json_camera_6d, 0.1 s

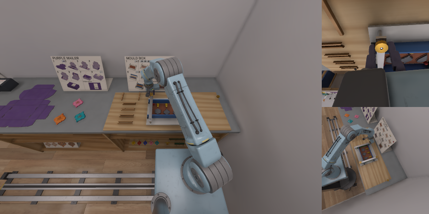R -90 -108 880, -1 59 81, 99 -13 10, 26. Base. Head 0 54. Camera 741, 0 -59 -81
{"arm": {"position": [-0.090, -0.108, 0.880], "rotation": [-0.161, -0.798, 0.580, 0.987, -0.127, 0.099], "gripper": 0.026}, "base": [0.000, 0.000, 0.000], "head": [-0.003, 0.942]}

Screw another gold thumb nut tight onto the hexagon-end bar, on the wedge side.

{"arm": {"position": [-0.088, -0.112, 0.884], "rotation": [0.337, -0.762, 0.553, 0.941, 0.271, -0.201], "gripper": 0.016}, "base": [0.000, 0.000, 0.000], "head": [-0.003, 0.942]}
